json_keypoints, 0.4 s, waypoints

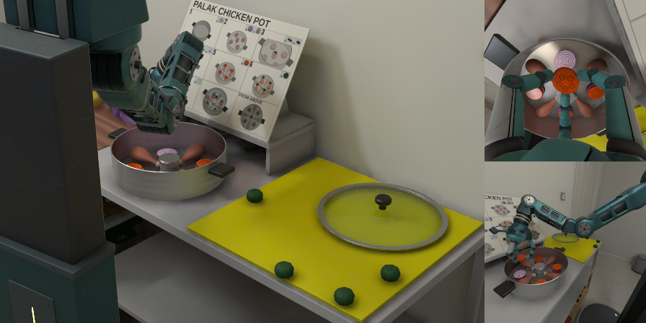R 572 253 118, 7 6 -100, 19 -98 -4, 44, tips 0 -31 152, 26 15 152, -27 15 152. Base. Camera -947 -932 978, 76 47 -46, 53 -85 1
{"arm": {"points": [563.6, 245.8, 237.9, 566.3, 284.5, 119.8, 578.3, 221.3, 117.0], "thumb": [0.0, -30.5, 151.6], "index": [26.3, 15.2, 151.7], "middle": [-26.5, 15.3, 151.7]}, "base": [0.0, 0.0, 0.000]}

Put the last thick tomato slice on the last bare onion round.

{"arm": {"points": [566.1, 247.8, 216.9, 570.2, 279.8, 98.6, 579.5, 230.2, 96.2], "thumb": [0.0, -28.1, 151.0], "index": [23.7, 11.9, 150.6], "middle": [-23.6, 11.4, 150.7]}}
